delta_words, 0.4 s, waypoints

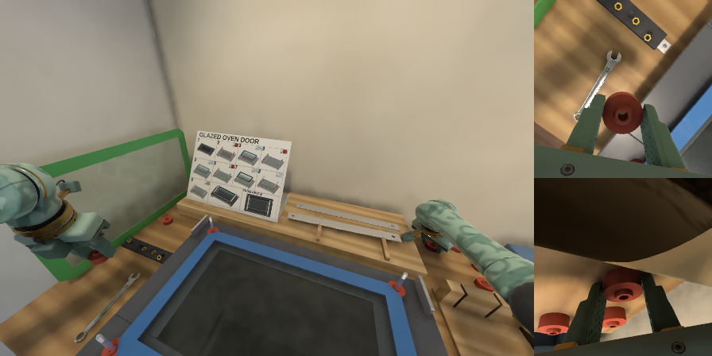R 595 528 433, 49 85 17, -33 0 95, 36. L -382 348 265, -3 97 25, 100 0 10, 37. Base. Head 0 30. Camera 535, 0 50 87, 100 0 0

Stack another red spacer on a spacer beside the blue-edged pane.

R left 1 up 13 tipaway 0 close 5 L right 0 close 5 B500500500
